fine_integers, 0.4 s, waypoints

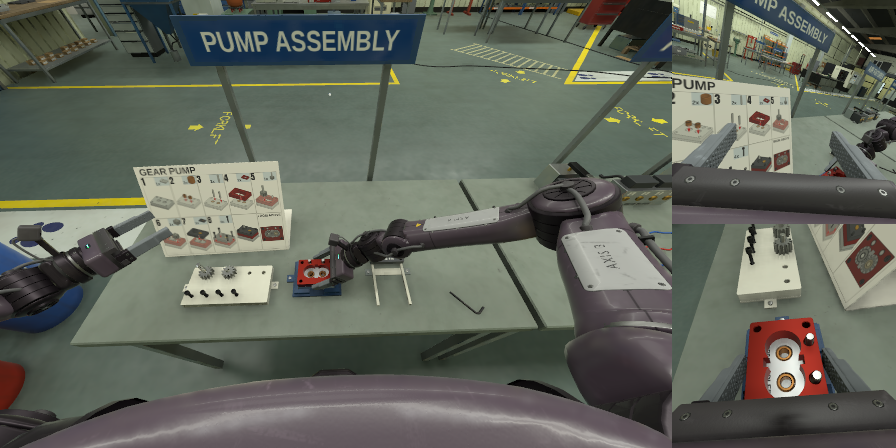R 444 43 50, 1 75 -66, 100 -1 0, 87. L 457 392 281, 75 -66 -7, -63 -74 24, 110. Base. Camera 130 -1 677, 62 -3 -78, -4 -100 0
44390,4318,4973,-17291,-17065,-7858,8702,45709,39242,28141,18741,-4567,15959,11000,0,0,0

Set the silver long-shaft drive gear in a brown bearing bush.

44374,4313,5263,-17296,-17057,-7845,9184,45776,39297,27933,18892,-4561,15899,11000,-8,1,-3
